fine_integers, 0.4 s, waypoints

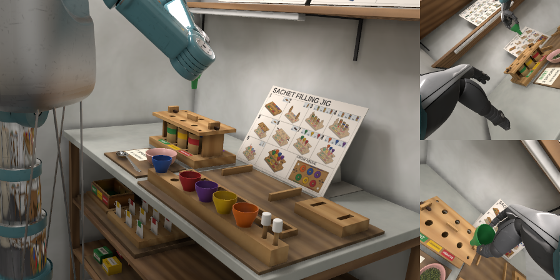R 406 -371 338, -1 -1 -100, 77 -64 0, 33, tips 15 14 124, 15 78 125, 7 45 63. L 465 101 231, 27 -44 -86, -45 73 -51, 96, tips 15 12 123, 21 -106 124, 4 -106 125. Base. Camera -1029 -821 495, 93 25 -26, 28 -96 7
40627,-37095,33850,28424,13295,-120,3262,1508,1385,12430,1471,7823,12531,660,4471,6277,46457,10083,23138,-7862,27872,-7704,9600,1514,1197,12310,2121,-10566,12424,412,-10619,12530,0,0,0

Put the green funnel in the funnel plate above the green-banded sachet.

47486,-30177,36125,28400,13435,4,1786,1607,2975,12236,1661,6320,12317,657,4473,6267,46451,10093,23147,-7856,27874,-7725,9600,1513,1197,12310,2122,-10566,12424,412,-10619,12530,0,0,1
